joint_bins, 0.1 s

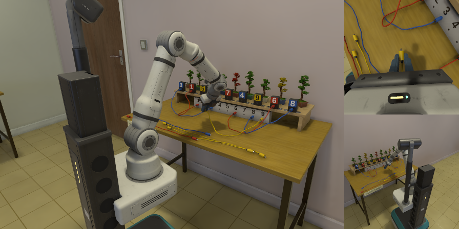R joints -1 21 110 46 50 -108, 570 132 95, 12 56 -82, 98 -22 0, 13. Torso joints 310. Base. Camera -370 -766 568, 57 74 -36, 78 -63 -4

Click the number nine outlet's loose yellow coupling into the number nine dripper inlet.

132 127 126 127 123 139 0 128 128 128 128
